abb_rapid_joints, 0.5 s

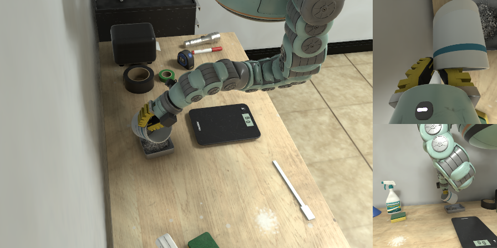R joints 99 -3 19 33 22 -25 -72, 169 -354 157, -13 -65 -75, -3 76 -65, 1. Torso joints 821. Camera 882 -419 900, -67 17 -72, 20 98 4
MoveAbsJ [98.7,-3.5,19.2,33.0,21.5,-25.2,-72.4], vmax, fine, tool0;
g_MoveTo 0.9;
Set_torso [820.7];

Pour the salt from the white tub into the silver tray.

MoveAbsJ [100.3,-1.8,5.5,33.5,34.6,-33.1,-70.1], vmax, fine, tool0;
g_MoveTo 0.4;
